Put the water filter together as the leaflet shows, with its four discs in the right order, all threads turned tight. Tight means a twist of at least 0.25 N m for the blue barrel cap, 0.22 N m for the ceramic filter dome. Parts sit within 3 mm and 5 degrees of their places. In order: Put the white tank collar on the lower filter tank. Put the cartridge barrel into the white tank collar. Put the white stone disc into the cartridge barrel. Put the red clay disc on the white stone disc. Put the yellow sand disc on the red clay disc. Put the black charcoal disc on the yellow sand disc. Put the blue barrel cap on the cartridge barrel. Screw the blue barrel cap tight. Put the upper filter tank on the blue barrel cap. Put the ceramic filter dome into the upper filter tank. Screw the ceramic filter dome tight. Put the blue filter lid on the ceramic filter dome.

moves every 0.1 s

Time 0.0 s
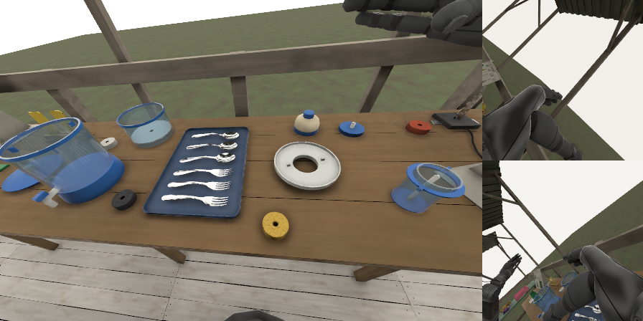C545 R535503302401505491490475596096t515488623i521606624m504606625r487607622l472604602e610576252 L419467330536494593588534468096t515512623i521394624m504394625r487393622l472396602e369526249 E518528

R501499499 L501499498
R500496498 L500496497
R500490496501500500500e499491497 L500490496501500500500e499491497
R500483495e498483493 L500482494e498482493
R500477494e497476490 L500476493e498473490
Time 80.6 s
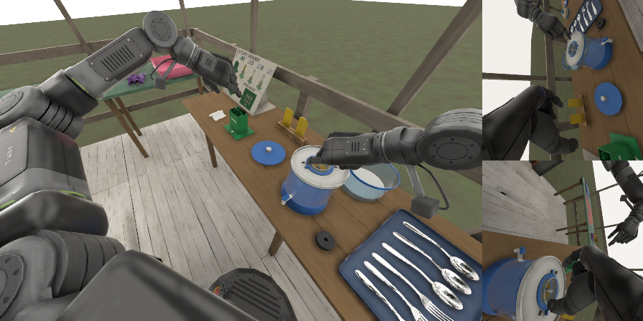C548 R556585320512587548402501522047t515505625i515589626m506544568r490541560l478540555e623520237 L488561380527580554410500544044t515494625i515413626m506456574r490459565l478461560e401544318 E524545

R490518450496499501500m500500505r500498504l501498503
R495525453496499501500
R502533458496499501500m500500502
R508540464496499501500r500500502l500500501e512519486
R512544470496500501500r500501502e513524489
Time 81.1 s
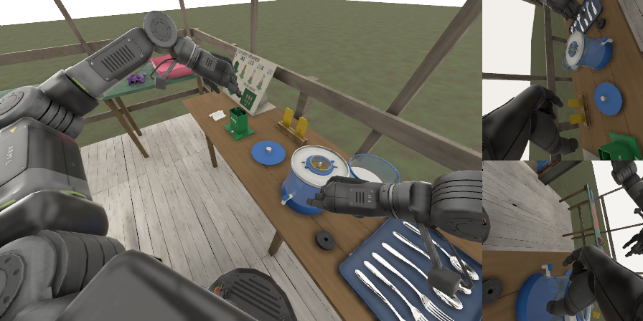C548 R555599298510590543402501521049t515503624i515590626m506543574r490539564l479538558e627522228 L488561381527580554410500544044t515494625i515413626m506456574r490459565l478461560e401544319 E524545

R515546474497500501500l500501501e509520493
R516545475497499501500e508519492
R516545477497499501500l500501501e508519493
R513541483e505519500
R510535491498500500500e504520504
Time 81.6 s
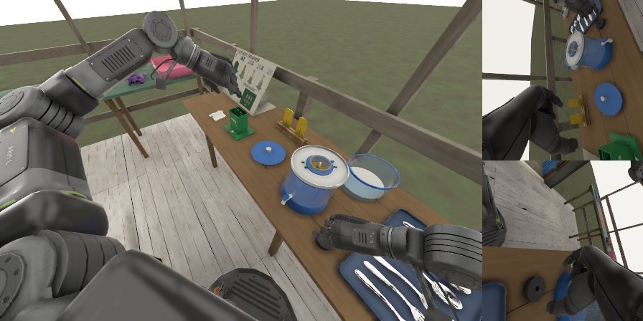C548 R562622286508592539402500520049t515503624i515590626m506543574r490540566l479539559e631532225 L488561381527580554410500544044t515494625i515413626m506456574r490459565l478461560e401544319 E524545

R506529498
R504524504
R501514504
hold
hold
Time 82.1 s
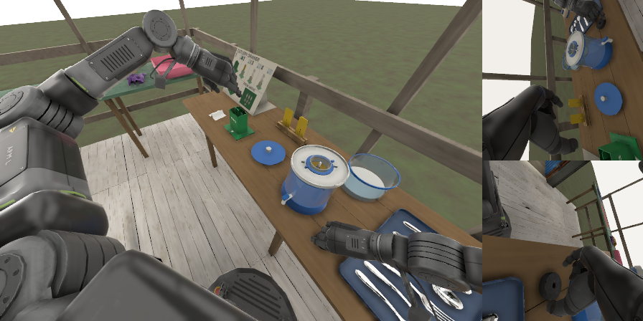C548 R564632286508593537402500520049t515503624i515590626m506543574r490540566l479539560e632540227 L488561380527580554410500544044t515494625i515413626m506456574r490459565l478461560e401544319 E524545

hold
hold
hold
R500499500
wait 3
R501507503e496494514
R502513506500499500500e492491525
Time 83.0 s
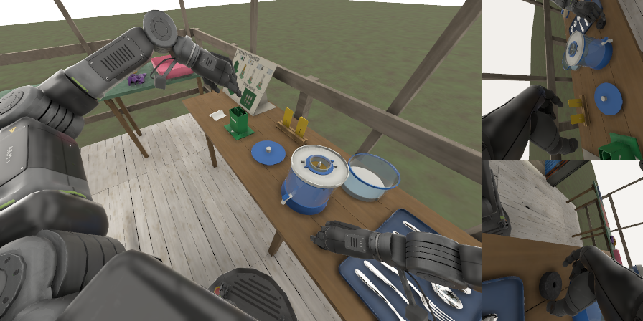C548 R564634288508592537402500520049t515503624i515590626m506543574r490540566l479539560e632540229 L488561381527580554410500544044t515494625i515413626m506456574r490459565l478461560e401544319 E524545

R501513505e492492524
R501509503e494497516
R501507501e496498511
R501505501e495498511
R500504500500500501500e495498510
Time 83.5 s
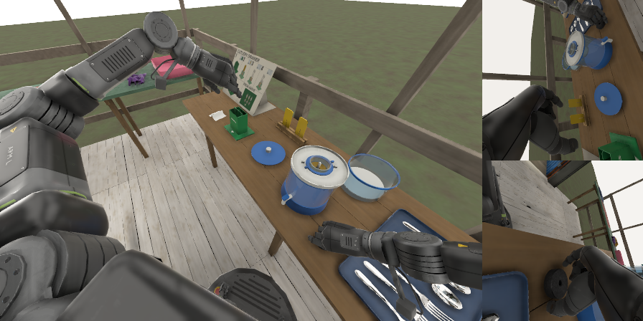C548 R564639290507593537402500519049t515503624i515590626m506543574r490540566l479539560e629537238 L488562381527580554410500544044t515494625i515413626m506456574r490459565l478461560e401544319 E524545

Re498499504
hold
hold
hold
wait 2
Rt500506500i500495500
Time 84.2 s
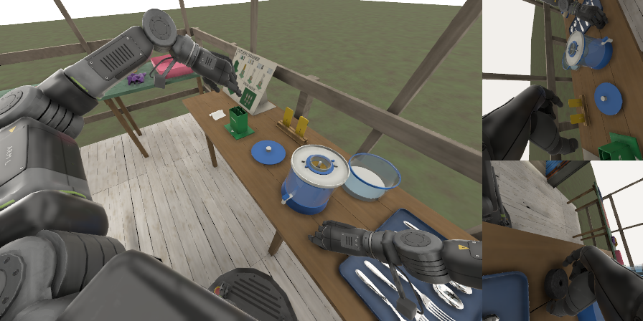C548 R564639289507593537402500519049t515503624i515590626m506543574r490540566l479539560e628536239 L488561380527580554410500544044t515494625i515413626m506456574r490459565l478461560e401544319 E524545

Rt500511500i500489500
Rt500511500i500489500
Rt500510500i500489500
Rt500509500i500495500
Rt500501500
Rt501506499i501491499m500500498r500500498l500500498
